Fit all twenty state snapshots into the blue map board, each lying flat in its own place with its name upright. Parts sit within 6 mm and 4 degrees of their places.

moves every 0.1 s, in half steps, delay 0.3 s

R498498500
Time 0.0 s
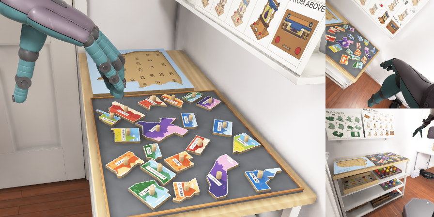C530 R474548341500600500592500539096t515488623i521606624m504606625r487607622l472604602e412422353

hold
Ri501500500r500489501l500498501
Ri502500500m501500500r500458494l502476507
R498500498i502500500m502500500r502437467l506446496
Rm502500500r503451448l507440468
Rl505463455
Rl501490465
Rl500500486
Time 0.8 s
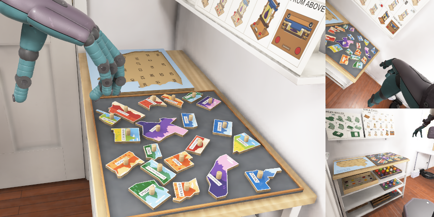C530 R474548341500600500592500539096t515488623i523605624m505606625r489549601l476561605e412422353

Rr500500495l500501494
R498502500
R498512500r500500498e500512500
R498526500r500500499e498526500
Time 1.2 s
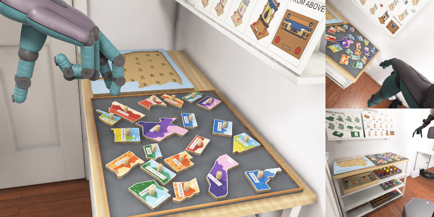C530 R474548341500600500592500539096t515488623i523606624m506606625r490540570l478538562e412422353

R498540500e498542500
R498552500e502550500
R498562498e510558498
R498560498e508558498
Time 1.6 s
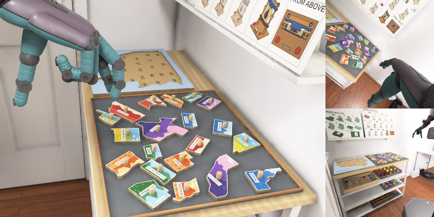C530 R474550341500600500592500539096t515488623i523606624m506606625r490540567l479539560e413424353

R498554498e504554500
R498550500e500550500
R496550500e500550500
R496552500e500552500
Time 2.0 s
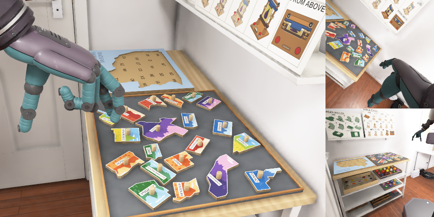C530 R474562341500600500592500539096t515488623i523606624m506606625r490540566l479539560e414436353

R498550498e500552500
R498550500e500552500
R498548500e498550500
R498548500e498550500
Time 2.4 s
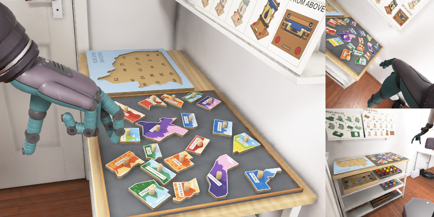C530 R474571341500600500592500539096t515488623i523606624m506606625r490540566l479539560e414445353

R498546498e498550500
R498548498e500550500
R498548500e500550500
R498542500e494546502
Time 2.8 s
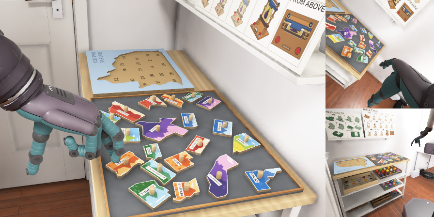C530 R474579341500600500592500539096t515488623i523606624m506606625r490540566l479539560e414452353

R498530500e488538503
hold
hold
hold
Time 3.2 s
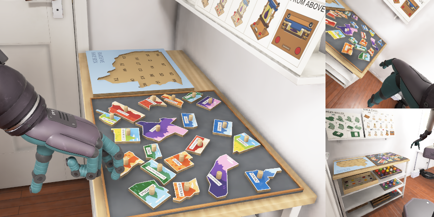C530 R474588341500600500592500539096t515488623i523606624m506606625r490540566l479539560e413462353

hold
hold
hold
B501502500
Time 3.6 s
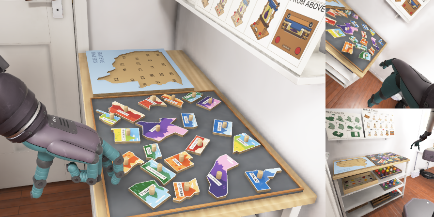C530 R474589341500600500592500539096t515488623i523606624m506606625r490540566l479539560e412463353

B506508500
B513517500
B520527501
B526535501
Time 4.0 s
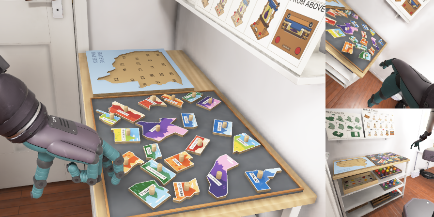C530 R474589342500600500592500539096t515488623i523606624m506606625r490540566l479539560e412463355

B530542501
B534547501
B538551501
B540554501
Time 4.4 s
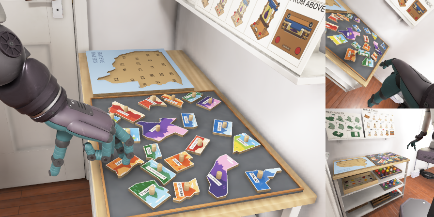C530 R478589359500600500592500539096t515488623i523606624m506606625r490540566l479539560e416463372

B540555501
B540554501
B538552501
B536549501
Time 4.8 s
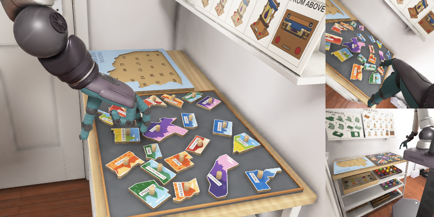C530 R484589383500600500592500540096t515488623i523606624m506606625r490540566l479539560e421463392

R498500498 B532544501
B527537501
B522529501
B516521500
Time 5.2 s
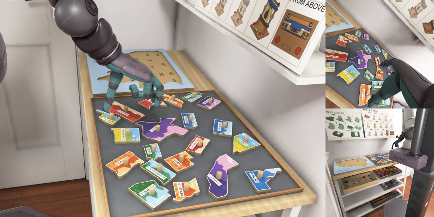C530 R490589413500600500592500540096t515488623i523606624m506606625r490540566l479539560e428463425

B509512500
hold
hold
hold
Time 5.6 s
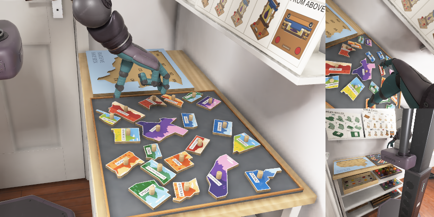C530 R493589425500600500592500540096t515488623i523606624m506606625r490540566l479539560e431463437

hold
hold
hold
hold
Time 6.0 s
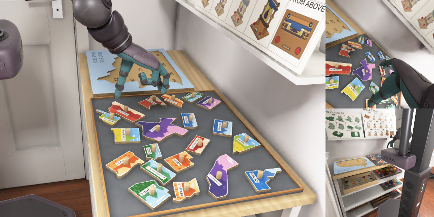C530 R493589424500600500592500540096t515488623i523606624m506606625r490540566l479539560e431463436

hold
R500504500t500509501i500488501m500491500
R500510502500504500500t500512501i500485501m500488500
R506528506500508498500t500514501i501487500m500488500
R511546511500514498500t500512500i501489500m500488500
R517570517502520498500t500512500i500488500m500488500
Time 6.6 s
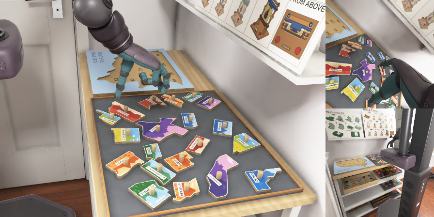C530 R493590425500600500592500540091t515493624i523598626m506601625r490540566l479539560e432463437

R521586521502526496500t500512500i500488500m500488500
R523590523500530496500t500512500i500488500m500488500
R523582523500532496500t500510500i500488500m500488500
R523562521500530496500t500509500i500488500m500488500
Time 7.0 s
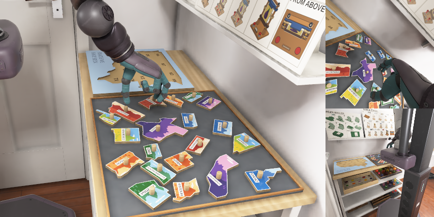C530 R496599427501600501595499531059t515509624i524581625m506585625r490540566l479539560e442469437

R521544519500528496500t500509500i500494500m500489500
R519526517500524496500t500509500i500496500m500495500
R517516515500520496500t500504500m500496500
R513510513500516496500t500500499m500499500
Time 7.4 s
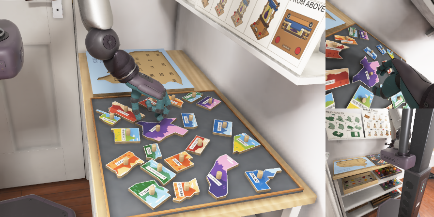C530 R500612431503600501599497514032t515522625i524566626m506570626r490540566l479539560e453480446

R511508511500514498500t501507498i499496499m500495498r500500499l500500499
R508508508500512498500t500501500i500499500m500499500r500501500l501500500
R506508504t500507499i499497499m500496499r500500499l500500499
R502506502t501514496i499494498m500494498r500500497l500500497
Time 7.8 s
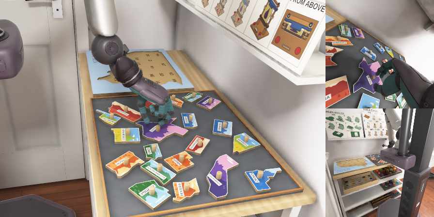C530 R503616434505600500600495502022t515527624i524564626m506565625r490540566l479539560e455483453

Rt500499500i500502500m500502500r499500500l500500501
Rt499494502r500500501
Rt499491503l500500502
hold
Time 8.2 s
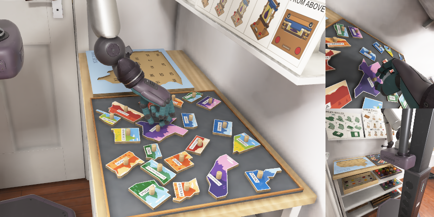C530 R504617435505600500600495498005t516539622i523559624m506559623r490540564l479539558e456484455

hold
hold
R498498498
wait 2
R500510502500502500500t500506500i500496501m500496501
R502520504
R502524504t500506500i500495500m500495500
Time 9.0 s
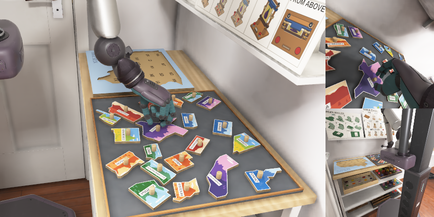C530 R504617435505600500600495498020t515529625i523564625m506564625r490540566l478539560e456484455

R500520502t500506500i500493500m500494500
Rt500505500i500493500m500494500
R498506500t500500499i500497500m500495500
Rt500504498i499496498m500498498
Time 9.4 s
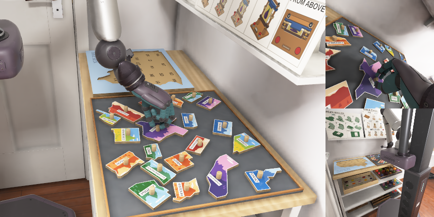C530 R505620435505600500600495497009t515536625i523559626m506560626r490540566l478539560e458488456

Rt501510497i499495498m500497498r500500498l501500498
Rt501513496i499494498m500497498r500500497
R498498498l501500497
R498486498m500496498r500500497
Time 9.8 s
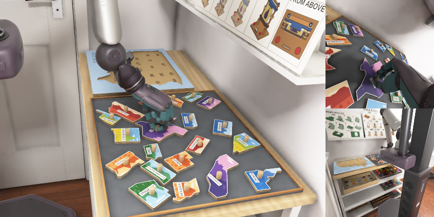C530 R505621435505600500600495497005t515536624i524556626m506556625r490540566l478539560e458488457

R498474500r500500497l501500497
R496464504t501510497r500500497
R495462510500498500500
R487466525500492500500t502510497r500500497l500500498
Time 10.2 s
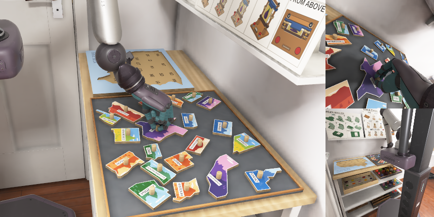C530 R505620435505600500600495497003t515538624i524556626m506557625r490540562l479539556e457487456

R478476543500488500500e473478523
R467486568500480500500
R458494586498476500500i498494497r499501499l500501499
R449498605498470500500
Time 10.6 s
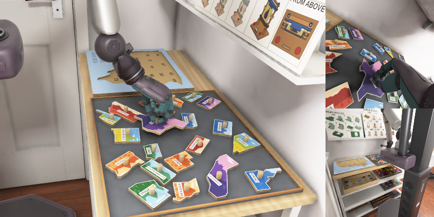C530 R504615437505600500600495498003t515538624i524556626m506557625r491540559l479539554e453482456

R444500615498468498500
R442498619500466498500r500501499l500501499
R442500619498466500500
R442498619498466500500
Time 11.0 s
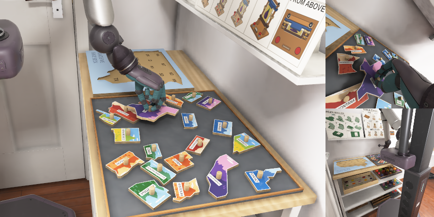C530 R497613451505600499599495512003t515538624i524556626m506557625r490540558l479540552e449480464

R442500621498466500500r500502499l500501499
R442498621500466500500e449498557
R442498619500466500500
R446498613500468500500
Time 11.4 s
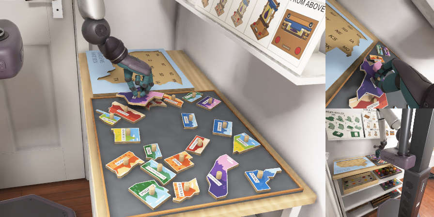C530 R488613472506600499595495532003t515538624i524556626m506557625r490541557l478541552e441479475

R449498605500470500500
R455500594500472500500
R458498584500474500500
R462500574500478500500
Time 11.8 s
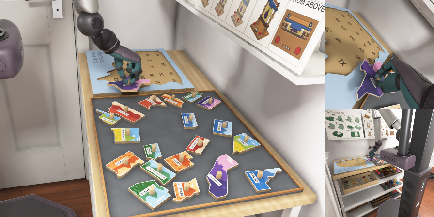C530 R478613494506600500586495551003t515538624i524556626m506557625r490543556l478542551e432478484

R467500564500482500500
R473504553500484500500
R478506543500488500500
R484510531500490500500
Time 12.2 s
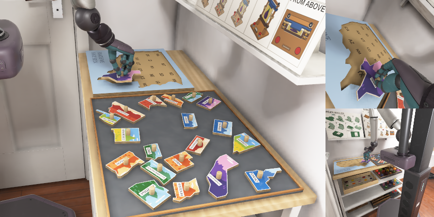C530 R469613511506600500576495565003t515538624i524556626m506557625r490543556l478542551e425478490

R489510521
R495508510500496500500
R498504504
hold
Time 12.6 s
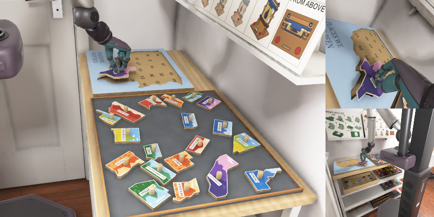C530 R466615518506600500571496570003t515538624i524556626m506557625r490543556l478542551e423479493

hold
hold
hold
hold
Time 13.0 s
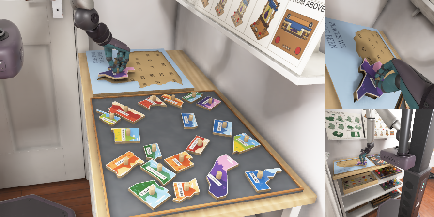C530 R465616520506600500570496571003t515538624i524556626m506557625r490543556l478542551e424480494

R500500494
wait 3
R498502498500502498500
R498508496502504498500
R498514496
R498518496
